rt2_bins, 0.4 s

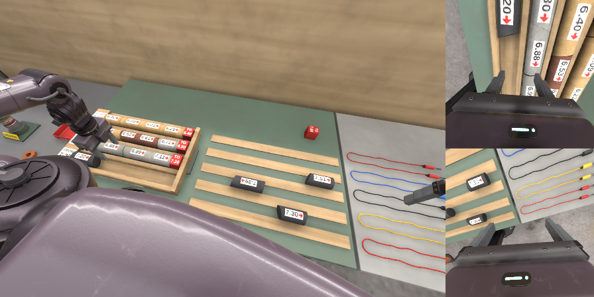R 408 -367 258, 0 0 -100, -1 -100 0, 110. L 246 574 103, 0 0 -100, 98 21 0, 63. Base. Head 26 57. Camera 116 32 653, 49 24 -84, 43 -90 0

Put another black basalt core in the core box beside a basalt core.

0 128 128 128 128 128 128 0 157 58 128 128 128 128 109 128 128 128 128 128
